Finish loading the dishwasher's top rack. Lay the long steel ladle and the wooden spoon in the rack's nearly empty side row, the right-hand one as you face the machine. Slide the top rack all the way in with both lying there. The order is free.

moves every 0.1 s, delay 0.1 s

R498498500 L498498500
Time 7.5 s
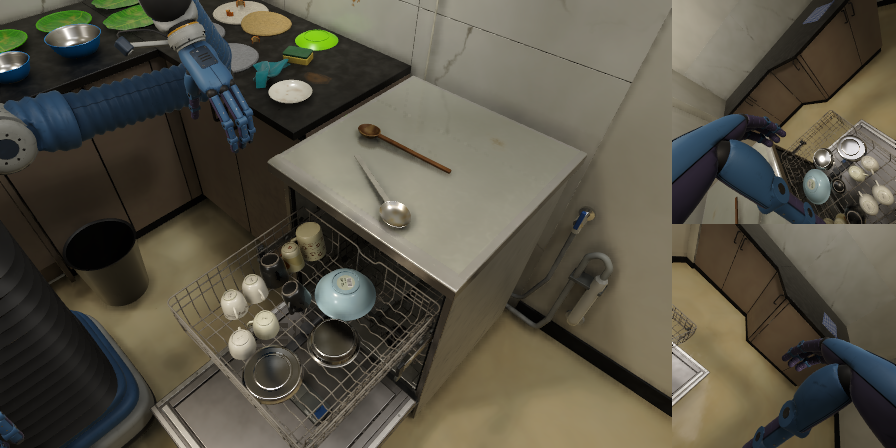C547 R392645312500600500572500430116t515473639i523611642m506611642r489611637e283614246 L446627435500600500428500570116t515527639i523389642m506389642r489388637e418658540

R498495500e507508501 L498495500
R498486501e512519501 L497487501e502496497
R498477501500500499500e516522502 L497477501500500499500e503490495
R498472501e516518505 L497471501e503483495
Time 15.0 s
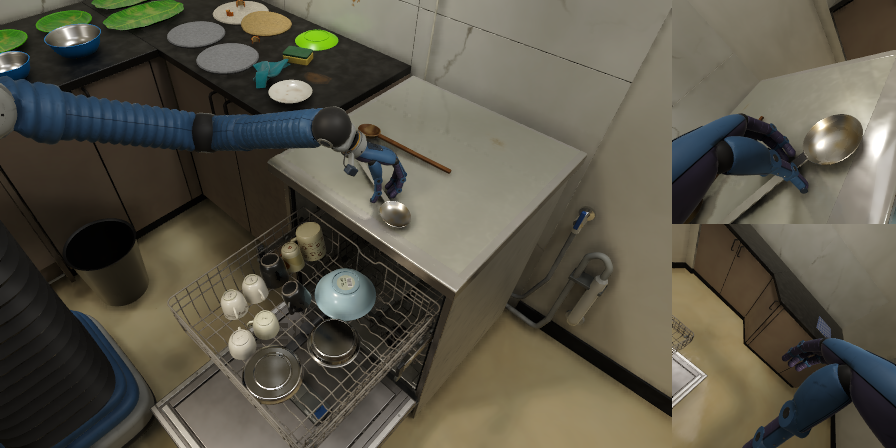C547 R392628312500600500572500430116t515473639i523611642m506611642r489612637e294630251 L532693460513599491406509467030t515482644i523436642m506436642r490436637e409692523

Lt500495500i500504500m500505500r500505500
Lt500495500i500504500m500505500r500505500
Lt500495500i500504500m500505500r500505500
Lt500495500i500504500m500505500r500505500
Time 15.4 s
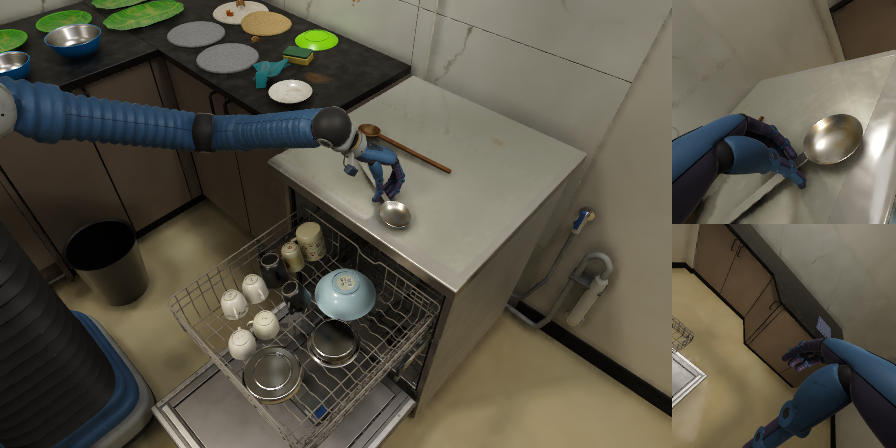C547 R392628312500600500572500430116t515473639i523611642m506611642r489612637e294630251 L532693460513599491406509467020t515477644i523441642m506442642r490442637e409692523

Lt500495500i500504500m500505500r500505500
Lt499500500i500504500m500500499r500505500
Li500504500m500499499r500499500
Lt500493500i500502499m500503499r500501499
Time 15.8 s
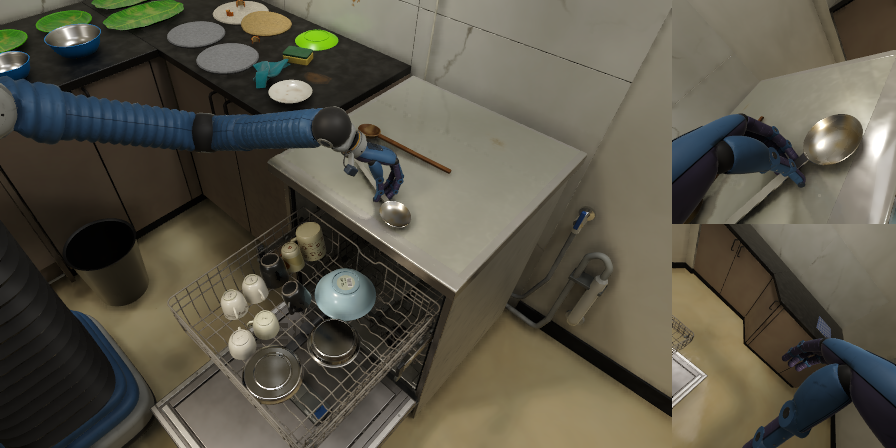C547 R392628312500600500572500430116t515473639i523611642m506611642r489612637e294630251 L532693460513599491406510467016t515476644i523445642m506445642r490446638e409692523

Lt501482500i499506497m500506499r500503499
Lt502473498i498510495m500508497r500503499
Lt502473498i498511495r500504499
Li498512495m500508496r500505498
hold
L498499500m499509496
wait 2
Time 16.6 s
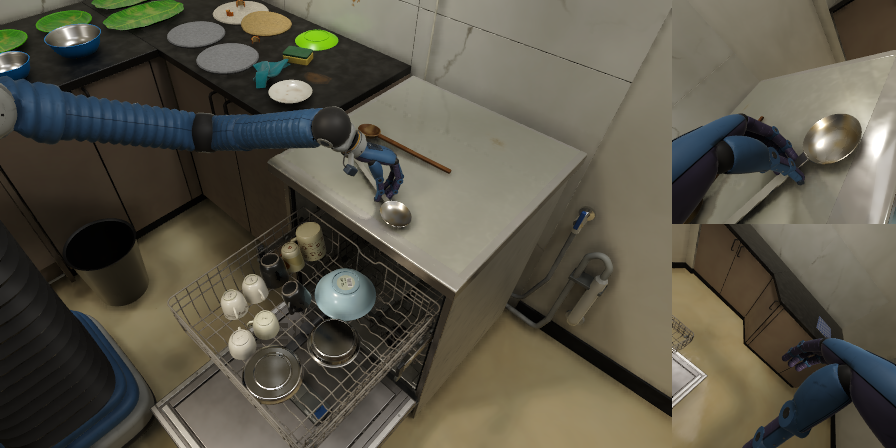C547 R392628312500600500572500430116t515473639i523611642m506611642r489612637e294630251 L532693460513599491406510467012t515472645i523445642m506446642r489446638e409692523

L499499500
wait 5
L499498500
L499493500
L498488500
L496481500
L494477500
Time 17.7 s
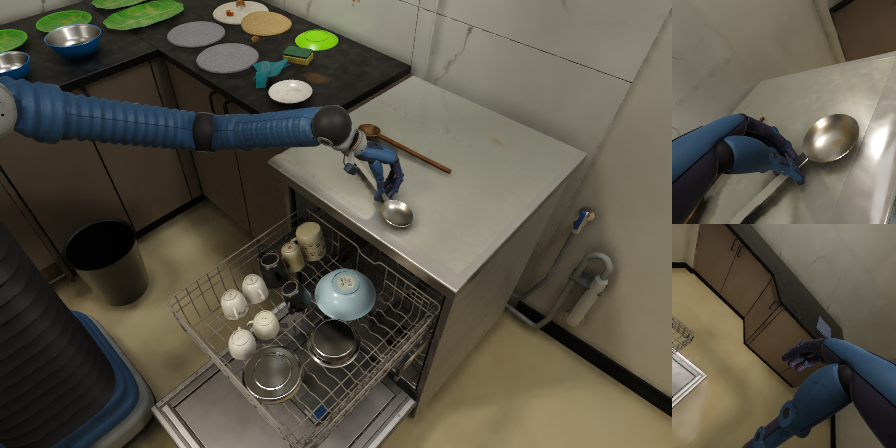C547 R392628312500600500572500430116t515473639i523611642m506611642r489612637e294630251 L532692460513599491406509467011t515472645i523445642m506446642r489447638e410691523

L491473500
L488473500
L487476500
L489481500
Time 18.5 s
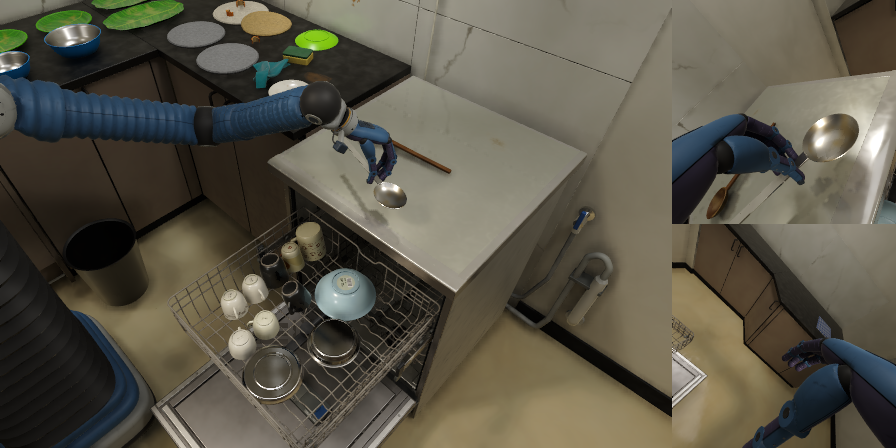C547 R392628312500600500572500430116t515473639i523611642m506611642r489612637e294630251 L527678460513599491406510467011t515472645i523445642m506446642r489447638e412687524

hold
L498497500
hold
L498497500t500476497
L498497500
hold
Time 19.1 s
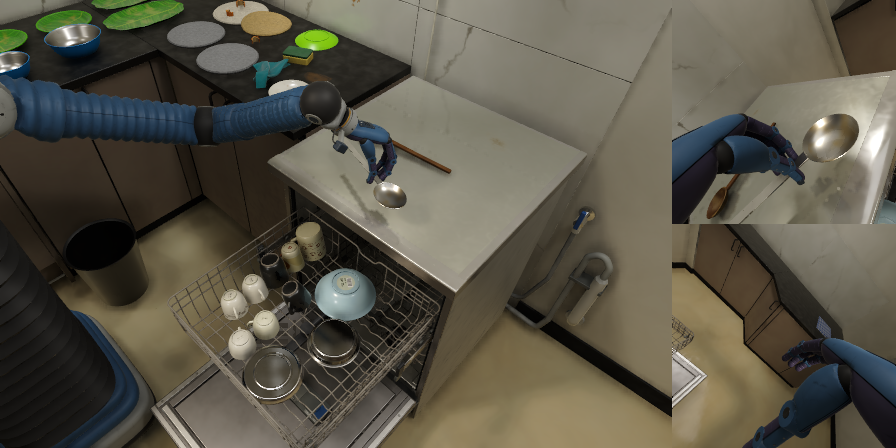C547 R392628312500600500572500430116t515473639i523611642m506611642r489612637e294630251 L527678460513599491406510467012t515472645i523445642m506446642r489447638e412687524

L498497500
hold
L498497499
L495497491500502500500
L491497478500505499500e503500496
L487497465499508499500e504501493
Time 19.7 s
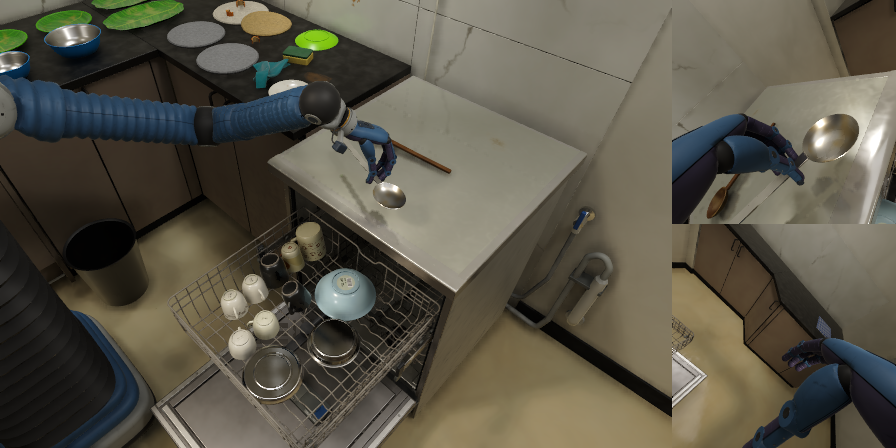C547 R392628312500600500572500430116t515473639i523611642m506611642r489612637e294630251 L526678459513599491406510468012t515472644i523445642m506446642r489447638e412687524

L484495457499511499500
L482495452499512499500
L480496448500513499500
L480496447499513499500
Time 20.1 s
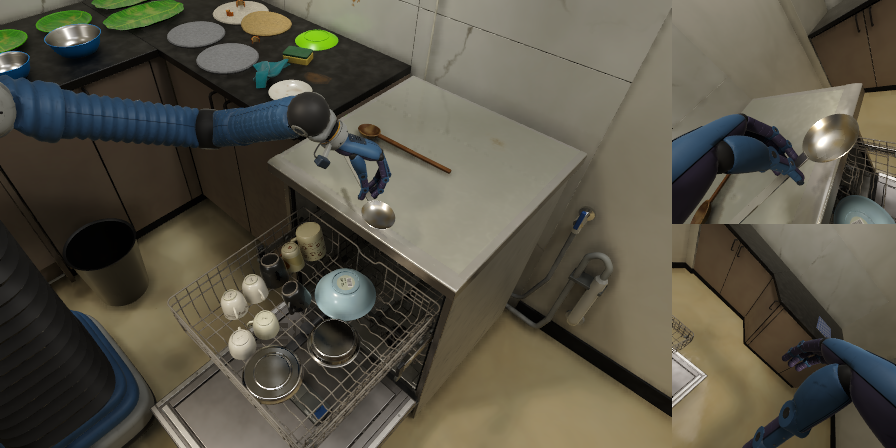C547 R392628312500600500572500430116t515473639i523611642m506611642r489612637e294629251 L520677442513599489402511482012t515472644i523445642m506446642r489447638e414688521

L480495446499513498500
L480496446499514498500
L480496446499514499500
L480496446499513499500
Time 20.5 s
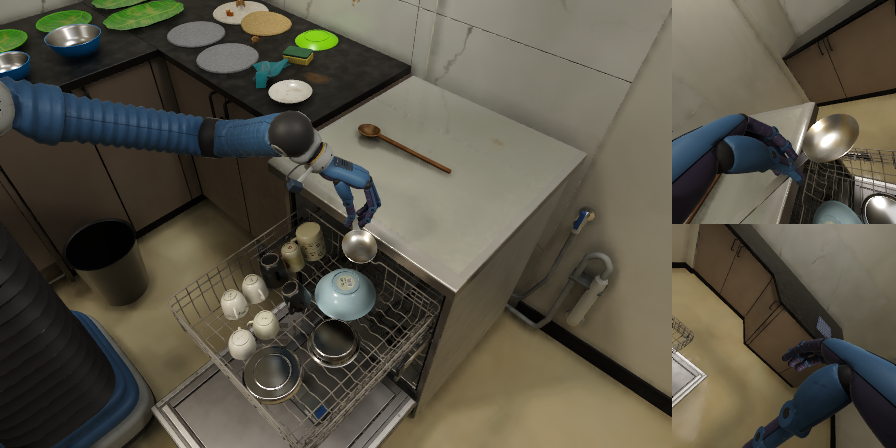C547 R392628312500600500572500430116t515473639i523611642m506611642r489612637e294629251 L512677420513598486401513500012t515472644i523445642m506446642r489447638e418690513

L480495446499513499500
L479497446499514499500e510507472
L480499447499514499500e509507472
L481508449498515498500
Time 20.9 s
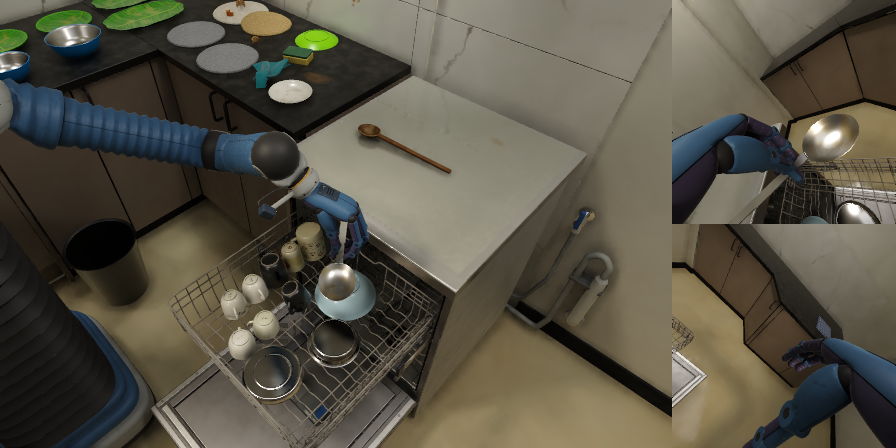C547 R392628312500600500572500430116t515473639i523611642m506611642r489612637e294629251 L504676397511598484403514519012t515472644i523445642m506446642r489447638e422692501

L483518453498517498500
L486533463499518498500
L491544475499517499500
L496553487499515499500m500509495r501503499
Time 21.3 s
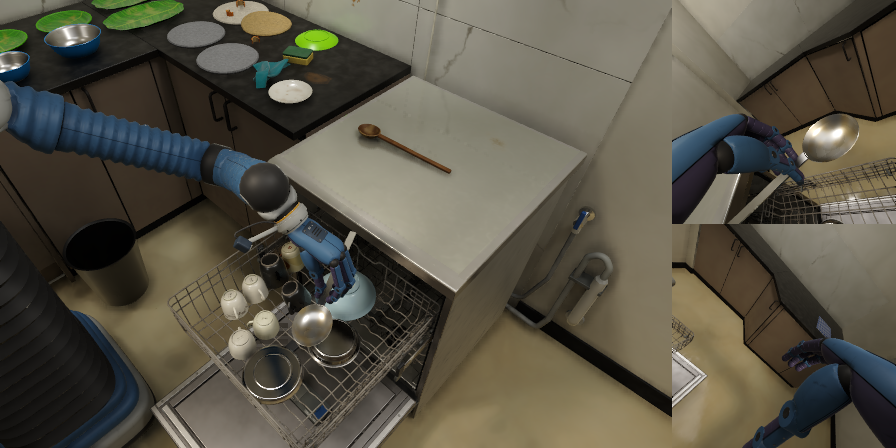C547 R392628312500600500572500430116t515473639i523611642m506611642r489612637e294629251 L497684377509598480411517541012t515472644i523445642m506446642r489447638e422697493

L499555496499514498500
L500557500499514498500
L500557501499513499500
L500557500499513499500
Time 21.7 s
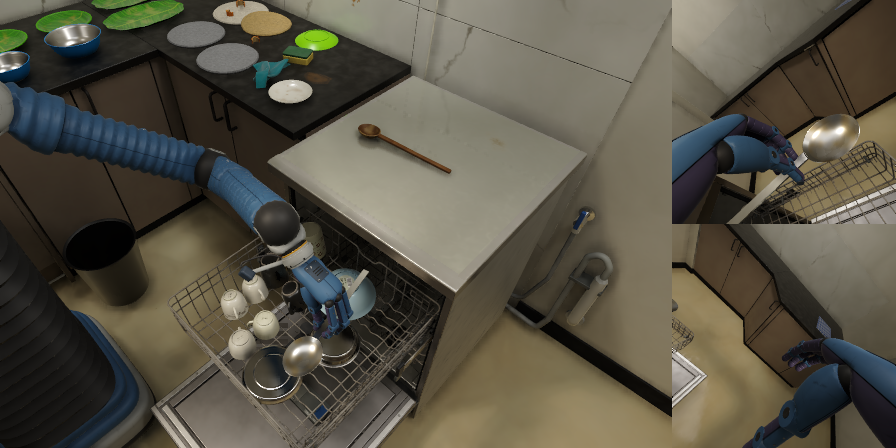C547 R392628312500600500571500430116t515473639i523611642m506611642r489612637e294629251 L496707373507597478422519559012t515472644i523445642m506446642r490447638e416704498

L500556500499513499500
L500555500499512499500
L500555500499510499500
L500555499499507499500
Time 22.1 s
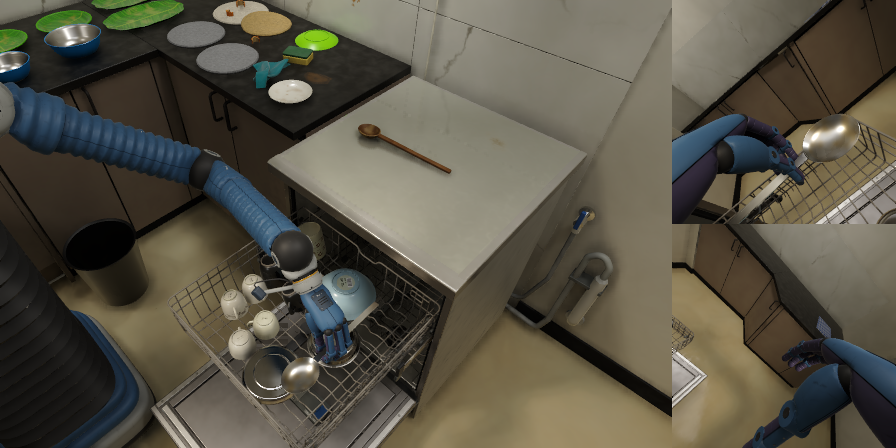C547 R392628312500600500572500430116t515473639i523611642m506611642r489612637e294629251 L497731373503597476434520573012t515472644i523445642m506446642r490447638e410708501

L500555499
L501552499
L500548499
L500541500
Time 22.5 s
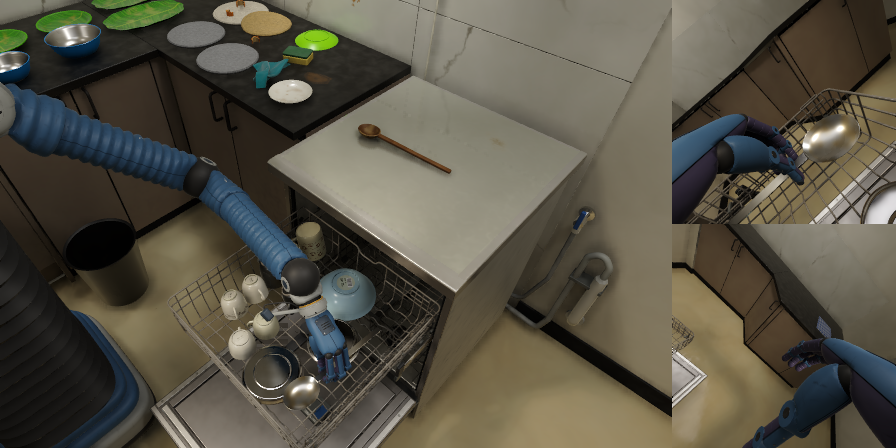C547 R392628312500600500572500430116t515473639i523611642m506611642r489612637e294629251 L497755373502597475439521577012t515472644i523445642m506446642r490447638e406714499

L499534500
L499525500t502475498
L499517500
L499509500
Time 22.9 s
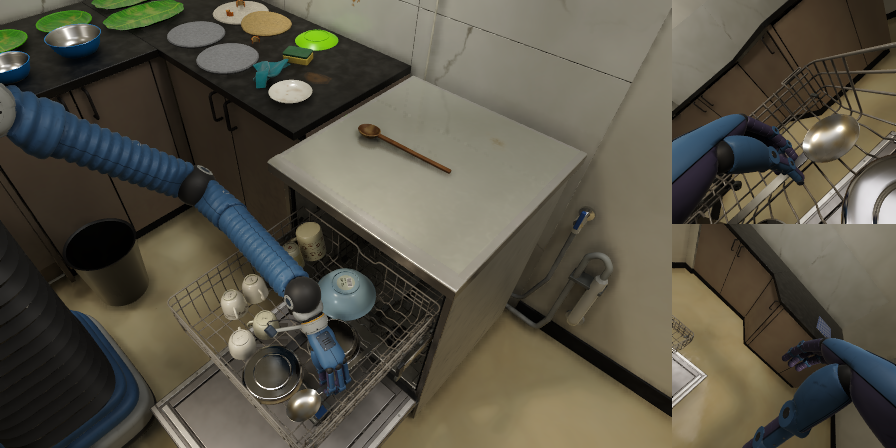C547 R392628312500600500572500430116t515473639i523611642m506611642r489612637e294629251 L497771373502597475439521576012t515472644i523445642m506446642r490447638e403718496

hold
hold
hold
hold
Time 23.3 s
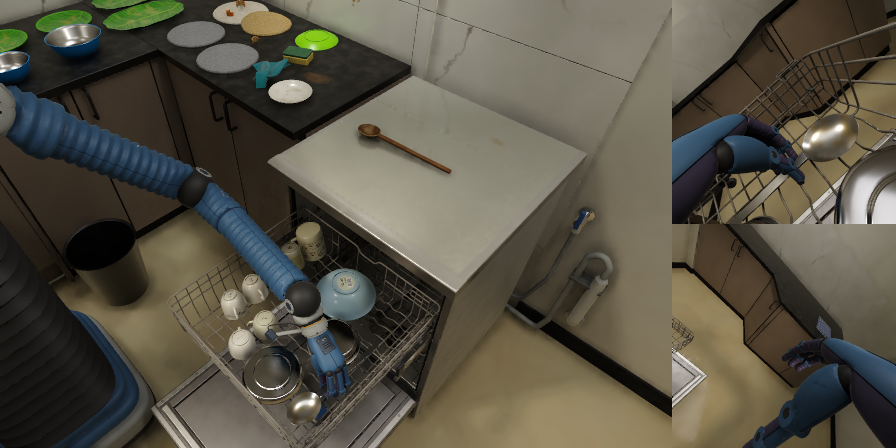C547 R392628312500600500572500430116t515473639i523611642m506611642r489612637e294629251 L497773373503597475439521576011t515472645i523445642m506446642r490447638e402719496

L500497500
hold
L500498500
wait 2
Lt501478498i498511495
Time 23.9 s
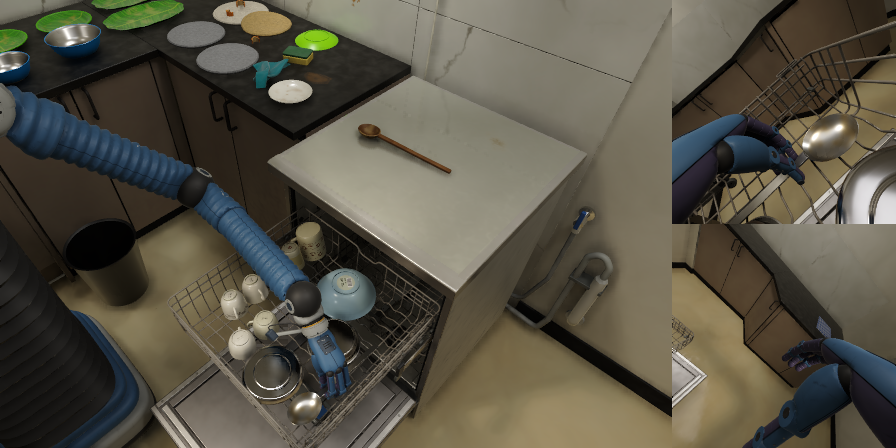C547 R392628312500600500572500430116t515473639i523611642m506611642r489612637e294629251 L498774372503597475439521576011t515472645i523445642m506446642r490447638e402719495

Lt500490500i499505498m500504498r500501500
Lt500501500i501500500m500499500r500499500
Li500499500
Lm500499500r500499500
L499496500t500500501i499499500r500499500
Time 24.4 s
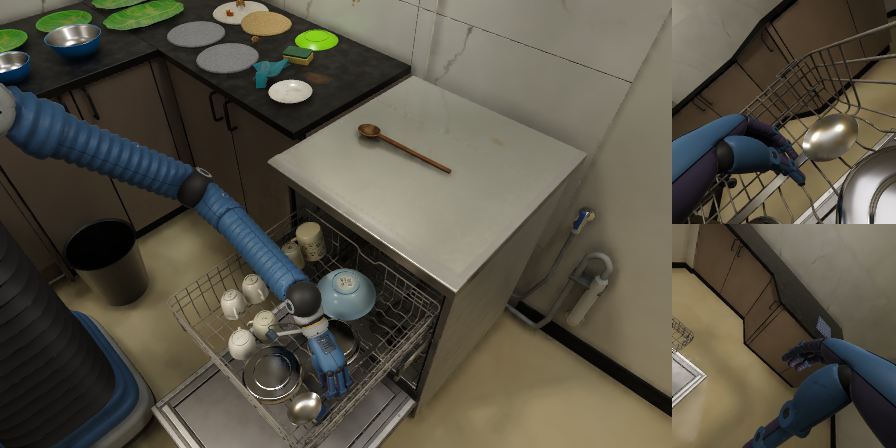C547 R392628312500600500572500430116t515473639i523611642m506611642r489612637e294629251 L498773372503597475439521576015t516474645i524444642m506445642r490446638e402719495

L499490501t500501500i500498499m500498499r500498500
L498482501t500506500i500494499m500493499r500494500
L497472502t500510499i500492500m500490500r500488500
L497464502i500492501m500491501r500489500
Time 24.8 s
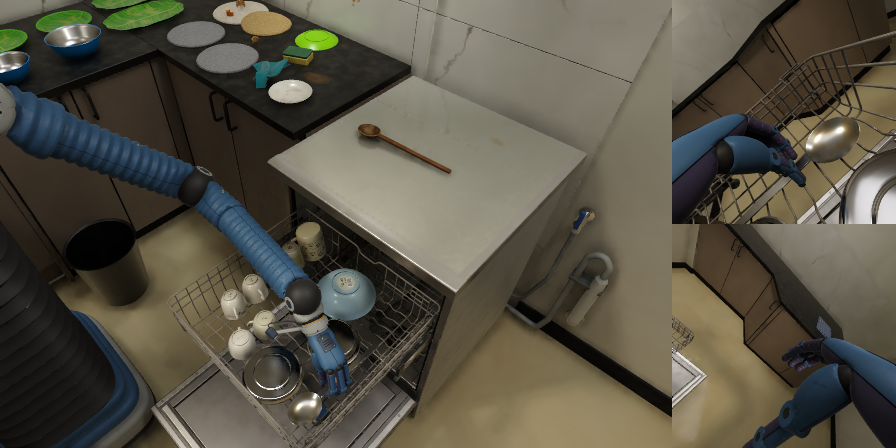C547 R392628312500600500572500430116t515473639i523611642m506611642r489612637e294629251 L498770373503597476439521576020t515476645i523441642m506442642r490443638e403718497

L496454503t499504500
L495447503i500498500m500498500
L495443504501499500500
L495442504501497500500
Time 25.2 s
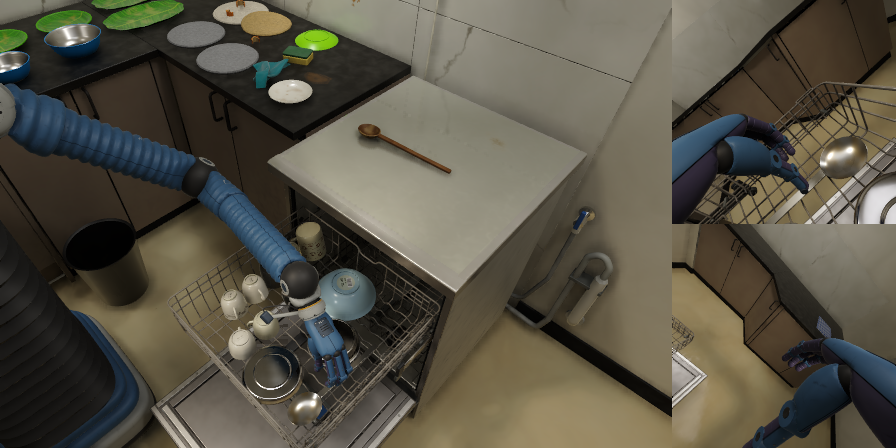C547 R392628312500600500572500430116t515473639i523611642m506611642r489612637e294629251 L496753374503597475439521576036t515484645i523433642m506433642r490432638e405713501

L495441503500493500500
L495440503501489500500
L495441502501487501500
L495441502501487500500
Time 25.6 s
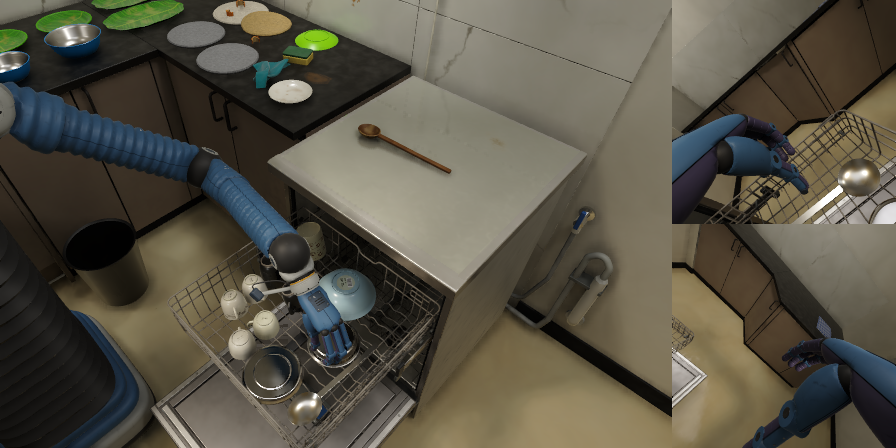C547 R392628312500600500572500430116t515473639i523611642m506611642r489612637e294630251 L495730375505597477432521570036t515484645i523433642m506433642r490432638e409707504

L496440502501487500500
L496440503501487500500
L496440504501486500500
L497442507502486500500
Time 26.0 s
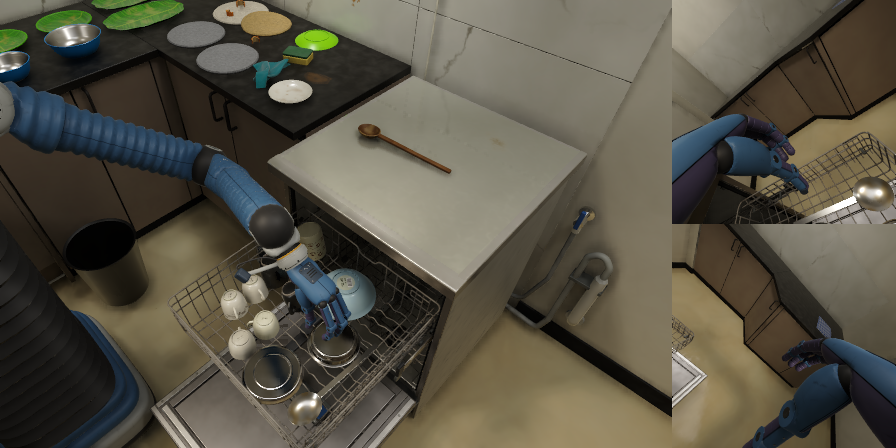C547 R392628312500600500572500430116t515473639i523611642m506611642r489612637e294629251 L494706377509597479420520556036t515484645i523433642m506433642r490432638e414703501

L499445514502484500500
L502449523502483500500
L506458535502483501500
L510468545502483501500
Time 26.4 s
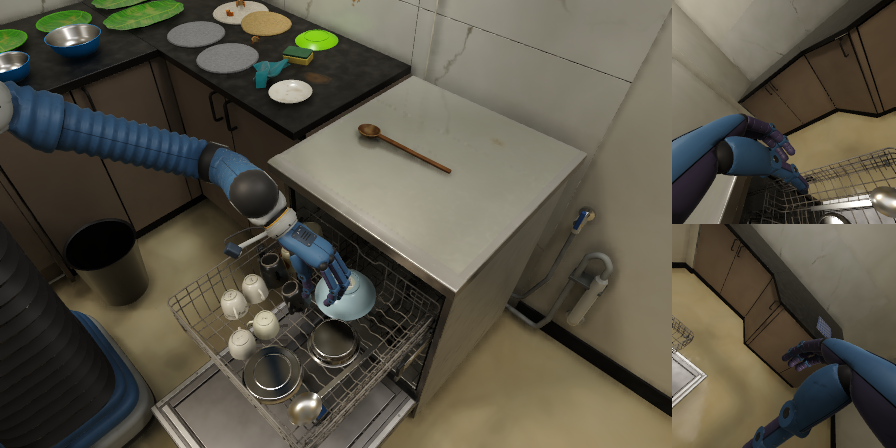C547 R392628312500600500572500430116t515473639i523611642m506611642r489612637e294629251 L494684383513598484409519537036t515484645i523433642m506433642r490432638e420697498

L512480551501484500500
L513489553501485500500
L514495554502486500500
L515497554502486500500
